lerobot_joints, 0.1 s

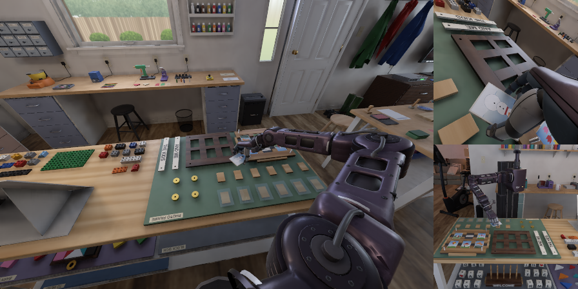R joints 84 96 -105 100 101 -30 0, 413 -434 77, 3 23 -97, 100 -3 3, 35, tips 12 6 105, 12 72 105, 5 37 57, -8 34 51, -18 34 46. Torso joints 637. Base. Camera 115 -57 567, 59 -48 -65, -63 -77 0
{"j1.pos": 84.0, "j2.pos": 95.8, "j3.pos": -105.4, "j4.pos": 99.5, "j5.pos": 101.2, "j6.pos": -29.6, "j7.pos": 0.2, "grip.pos": 44, "thumb_x.pos": 12.4, "thumb_y.pos": 6.2, "thumb_z.pos": 104.9, "index_x.pos": 12.4, "index_y.pos": 71.8, "index_z.pos": 105.5, "middle_x.pos": 5.1, "middle_y.pos": 36.5, "middle_z.pos": 57.2, "ring_x.pos": -8.1, "ring_y.pos": 34.5, "ring_z.pos": 51.2, "little_x.pos": -18.1, "little_y.pos": 33.8, "little_z.pos": 46.2, "t1.pos": 637.0, "forward.pos": 0.0, "left.pos": 0.0, "turn_left.pos": 0.0}

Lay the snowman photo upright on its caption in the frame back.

{"j1.pos": 85.8, "j2.pos": 98.1, "j3.pos": -107.3, "j4.pos": 102.2, "j5.pos": 75.2, "j6.pos": -28.3, "j7.pos": 36.1, "grip.pos": 26, "thumb_x.pos": 12.5, "thumb_y.pos": 9.0, "thumb_z.pos": 104.9, "index_x.pos": 12.6, "index_y.pos": 68.6, "index_z.pos": 105.5, "middle_x.pos": 5.1, "middle_y.pos": 37.2, "middle_z.pos": 57.9, "ring_x.pos": -8.1, "ring_y.pos": 34.6, "ring_z.pos": 51.0, "little_x.pos": -17.9, "little_y.pos": 33.8, "little_z.pos": 46.1, "t1.pos": 636.4, "forward.pos": 0.0, "left.pos": -0.1, "turn_left.pos": 0.0}
